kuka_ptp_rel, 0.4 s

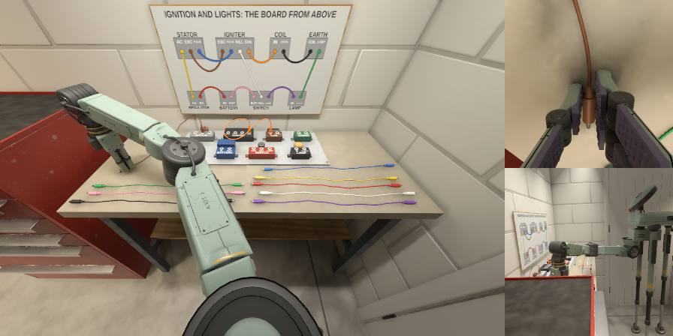R joints -22 97 -76 46 -95 104 108, 709 475 20, 0 0 -100, -65 -76 -1, 11. Torso joints 488. Base. Head 0 43. Camera 239 0 443, 73 0 -68, 0 -100 0

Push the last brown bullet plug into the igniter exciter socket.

PTP_REL {A1 -0.64, A2 1.91, A3 0.30, A4 -1.85, A5 0.41, A6 1.27, A7 -1.23}
GRIP(0.0)
